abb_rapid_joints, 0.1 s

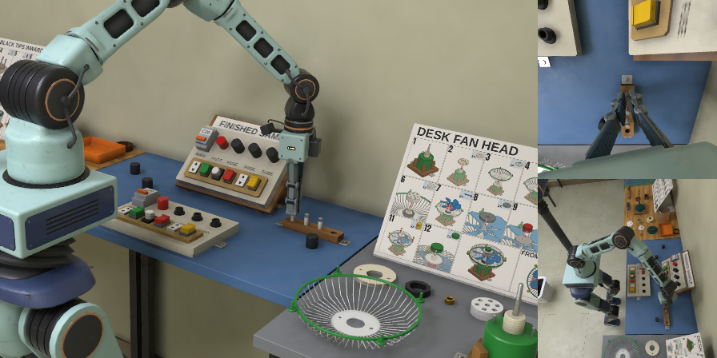R joints 2 56 -30 86 34 47 31, 555 -208 55, 0 0 -100, 97 26 0, 9. Torso joints 400. Base. Camera -805 -987 704, 79 50 -35, 54 -84 5
MoveAbsJ [2.1,56.0,-29.7,85.9,33.9,47.3,30.8], vmax, fine, tool0;
g_MoveTo 8.6;
Set_torso [400.2];
Set_base [0.0,0.0,0.0];

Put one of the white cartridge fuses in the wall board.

MoveAbsJ [1.0,53.1,-30.6,87.4,32.8,48.7,31.5], vmax, fine, tool0;
g_MoveTo 0.2;
